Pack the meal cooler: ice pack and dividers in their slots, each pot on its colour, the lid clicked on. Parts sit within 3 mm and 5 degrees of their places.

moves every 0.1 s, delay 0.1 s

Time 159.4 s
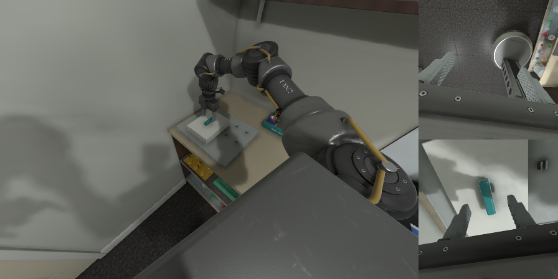C550 R500637406501600500572499431064e541547367 L383569230500600500583500556110e439463235 E466550

R500516500
R500508500
hold
hold
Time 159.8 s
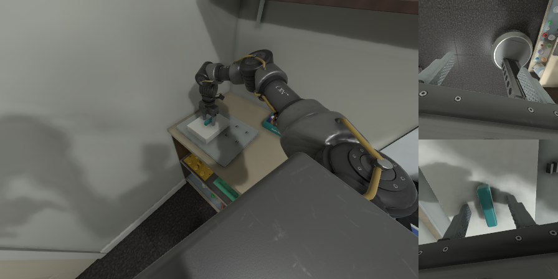C550 R500644406501600500572499431064e540551366 L383568230500600500583500556110e439463234 E466550

hold
R500500500500500500460
R500500499500500500460
R500500499500500500460
R500500500500500500460
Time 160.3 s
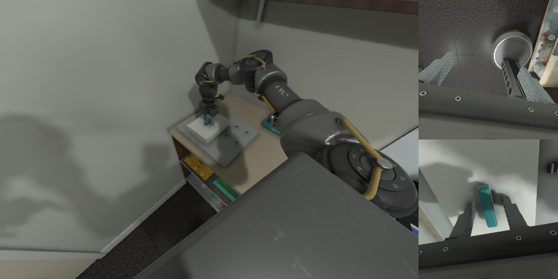C550 R500644406501600500572499431042e540551366 L383568230500600500583500556110e439463234 E466550

R500500500
hold
hold
hold
R501493500500501500500
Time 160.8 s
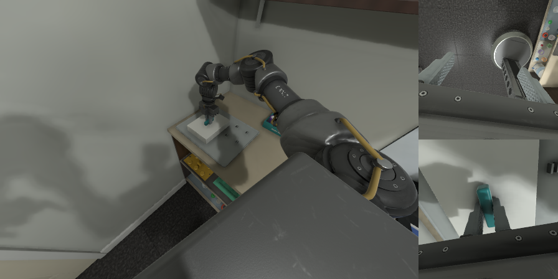C550 R500644406500600500572499431018e540552367 L383568230500600500583500556110e439463234 E466550

R503480501501502501500
R515468505502506502500
R534462510503513504500
R552463515503520505500e560478498
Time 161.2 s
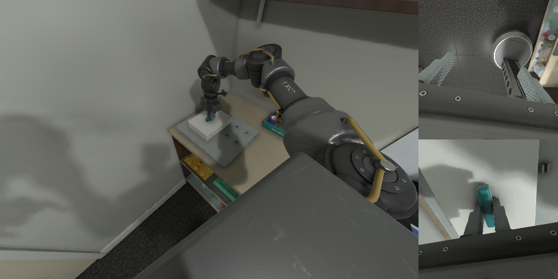C550 R504636407499600502568502427018e545547367 L383569230500600500583500556110e440463234 E466550

R563469516502524505500e561484495
R568476516501527504500e556490492
R569482514500530503500e549492490
R572486512499533502500e547491487
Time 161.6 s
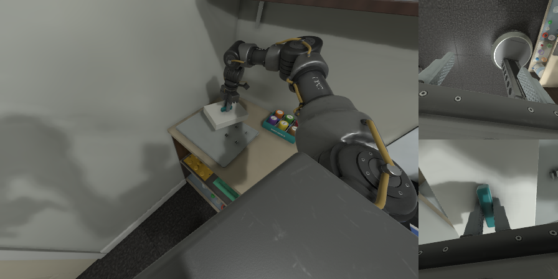C550 R528625414494600506539508408018e568541365 L383569230500600500583500556110e438463235 E466550

R572488508499533501500
R575492504499534501500
R576495501499534501500
R576498497499534501500
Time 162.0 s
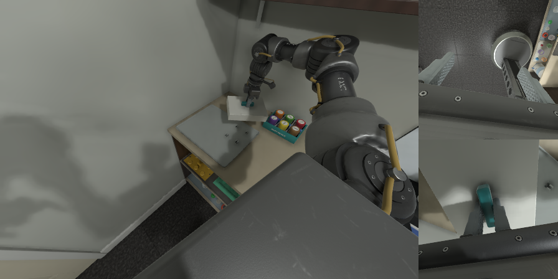C550 R558621417494600507492507401018e587540359 L383569230500600500583500556110e439463235 E466550

R575499494499532500500
R573501491498530500500
R570502487497528499500
R568504485496524498500
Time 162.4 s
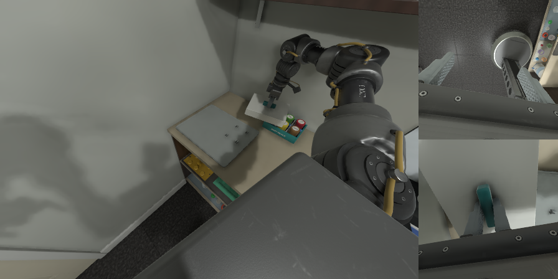C550 R588621414496600507450504413018e602543352 L383569230500600500583500556110e439463234 E466550

R563505484496520498500
R554507485495514498500
R540507488496507499500
R524505493
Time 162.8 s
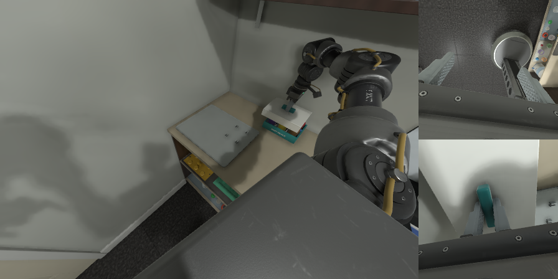C550 R612623408499600501430500429018e607545348 L383569230500600500583500556110e439463235 E466550

R510503497499500499500
hold
hold
hold
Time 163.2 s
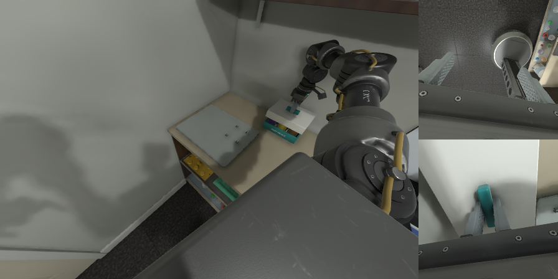C550 R617625406500600500430500429018e607546348 L383569230500600500583500556110e439463235 E466550

R499508499
R499517499e503504499
R500523499e501506500
R500522500
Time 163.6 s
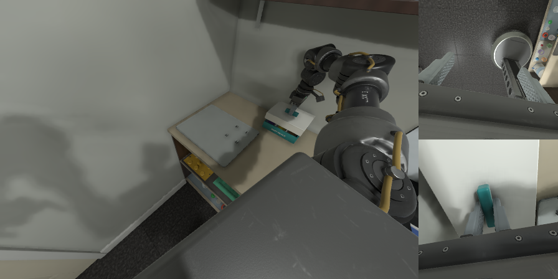C550 R617629406500600500429500429018e607547348 L383569230500600500583500556110e439463235 E466550

R500519500
R500514500
R500507499
hold
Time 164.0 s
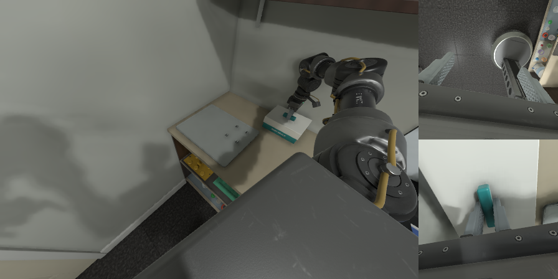C550 R617636406500600500430500429018e607550349 L383568230500600500583500556110e439463234 E466550

R500501500
hold
hold
R500506500
R500511500
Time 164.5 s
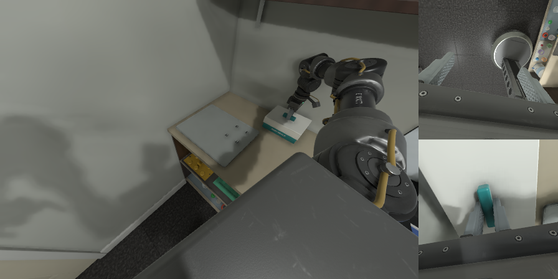C550 R617636406500600500430500429018e607550349 L383568230500600500583500556110e439463235 E466550

R500514500
R500517500
R501518500
hold
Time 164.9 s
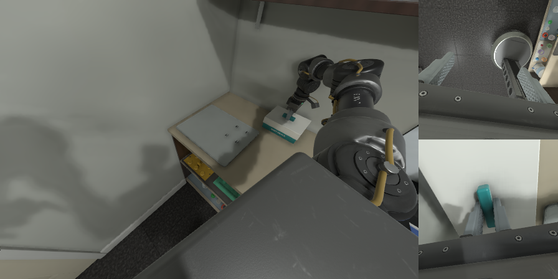C550 R617637408500600501430500429018e607551350 L383569230500600500583500556110e440463236 E466550

hold
hold
hold
R501507500
R500499500
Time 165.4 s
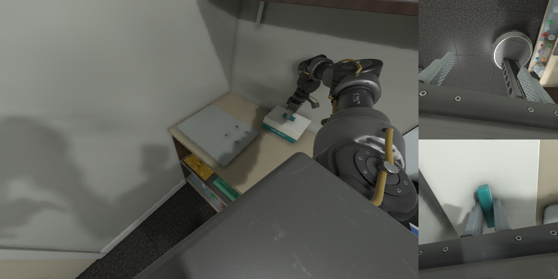C550 R617637408500600500429500429018e607551351 L383569230500600500583500556110e440463236 E466550

R500497500
hold
hold
hold
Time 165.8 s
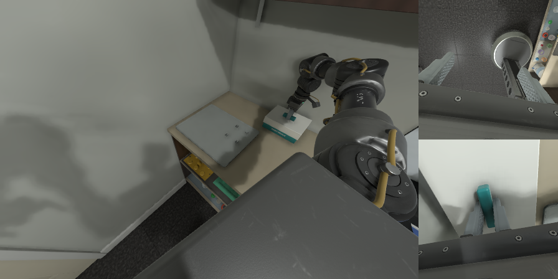C550 R616636406500600500430500429018e607550348 L383568230500600500583500556110e439463234 E466550

hold
R500497500500500500540
R500497500500500500540
R500497499500500500540
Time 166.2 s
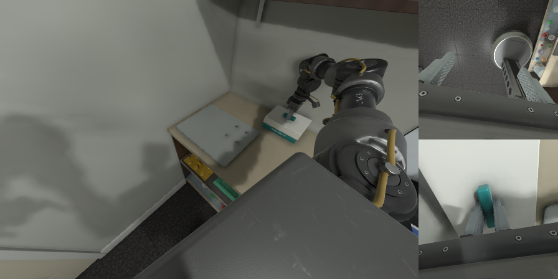C550 R617636406500600500430500429021e607550348 L383568230500600500583500556110e439463234 E466550

R499499499500500500540
R500500499500500500527
R500501500
hold
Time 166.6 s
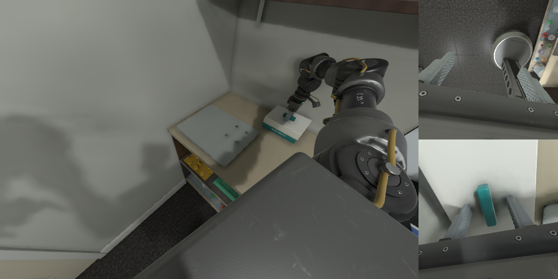C550 R617636406500600500430500429068e607550348 L383568230500600500583500556110e439463234 E466550

hold
R500495500
R500487500
R500484500
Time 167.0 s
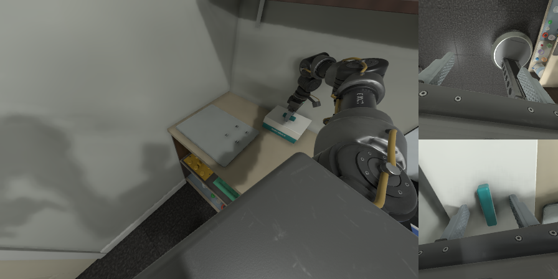C550 R617635406500600500430500429070e607550348 L383568230500600500583500556110e439463234 E466550

hold
hold
hold
hold
hold
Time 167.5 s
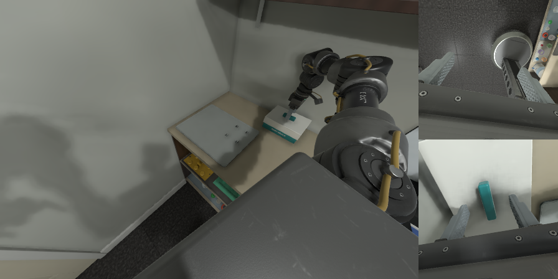C550 R617631406500600500430500429070e607548348 L383568230500600500583500556110e439463234 E466550

Re500497500 L500497500e499496500
Re500494500 L500492499e499491500
Re500492500 L500489499e499488500
Re499492500 L500489500e499488500
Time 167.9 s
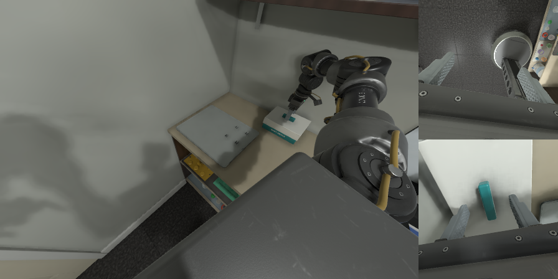C550 R617633406500600500430500429070e607549348 L383568230500600500583500556110e439463234 E466550

L500491500e499491500
hold
hold
hold
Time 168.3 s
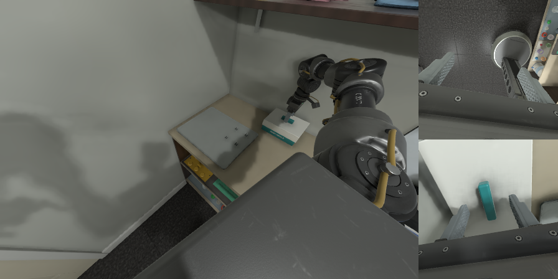C550 R617637406500600500430500429070e607550349 L383569230500600500583500556110e439463234 E466550

hold
R496484494
R492472488
R490473483
R489483480
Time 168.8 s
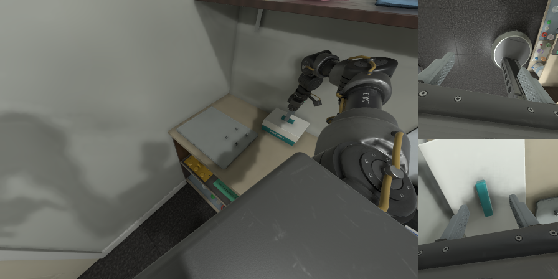C550 R615631404500600500430500429070e611548345 L383569230500600500583500556110e439463234 E466550

R489490480e519498482
R489494481e516495484 Le498499501
R490497482e513495486 Le499500501
R492499487e508498490
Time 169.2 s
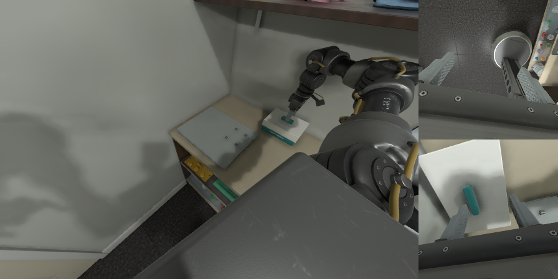C550 R611627397500600500430501429070e618547338 L383569230500600500583500556110e439463235 E466550

hold
hold
hold
hold
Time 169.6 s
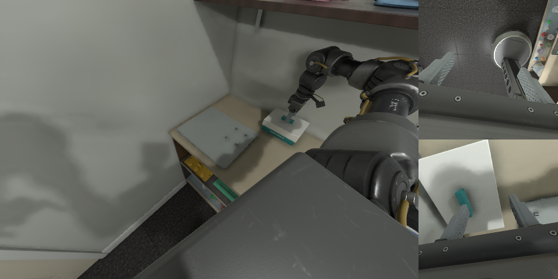C550 R609626393500600500430500429070e621546336 L383569230500600500583500556110e439463235 E466550

hold
R484495501502500502500
R468491502504500504500
R453487504506500506500
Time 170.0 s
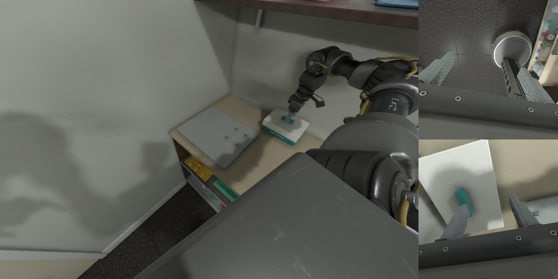C550 R607626393499600501430500429070e621546336 L383569230500600500583500556110e439463235 E466550

R446486505506500506500e499501502
R445486505506500507500 Le500500499
R453488504506500506500
R471491503
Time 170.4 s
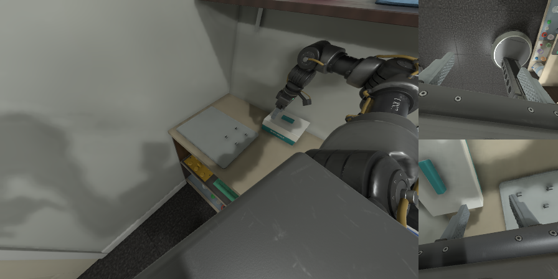C550 R587620395492599509430500429070e620545336 L383568230500600500583500556110e440463234 E466550

R488497501
hold
R501500500500499501500
R501500500
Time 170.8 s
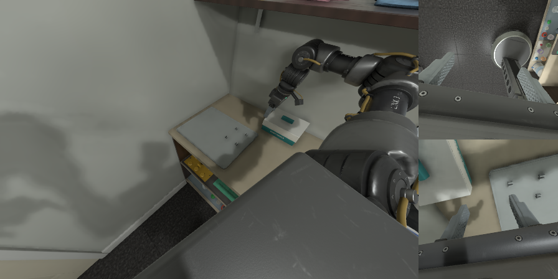C550 R580618396489599512430501429070e619544337 L383569230500600500583500556110e439463235 E466550

hold
hold
hold
hold
